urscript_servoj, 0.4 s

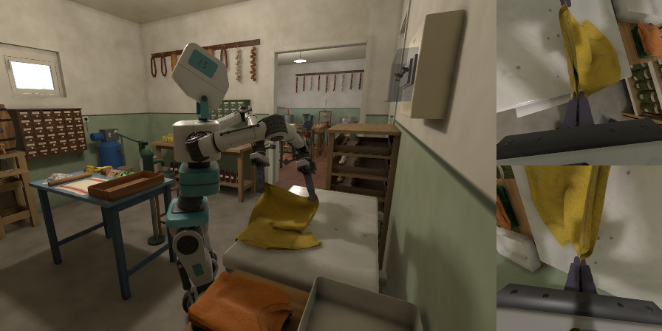R joints 108 22 -122 82 -91 94 -86, 533 -274 984, 4 -55 -83, 63 66 -41, 3. L joints 113 15 -116 113 -71 35 47, 344 -94 986, -4 -49 -87, -63 -66 40, 3. Torso joints 399. Base. Camera 74 -1224 1388, 17 96 -24, 98 -18 -1
servoj([1.8832, 0.3832, -2.1328, 1.4396, -1.5865, 1.6401, -1.5090]) # right
rq_move(250) # right
servoj([1.9763, 0.2670, -2.0164, 1.9795, -1.2472, 0.6183, 0.8270]) # left
rq_move(250) # left
set_torso([0.399])
set_base([0.000, 0.000, 0.0000])

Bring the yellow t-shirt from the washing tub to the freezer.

servoj([1.7766, 0.2551, -2.1640, 1.2455, -1.6259, 1.5553, -1.5081]) # right
rq_move(255) # right
servoj([1.8689, 0.3122, -2.0640, 1.8758, -1.2610, 0.6413, 0.6453]) # left
rq_move(253) # left
set_base([0.000, 0.000, -0.0003])
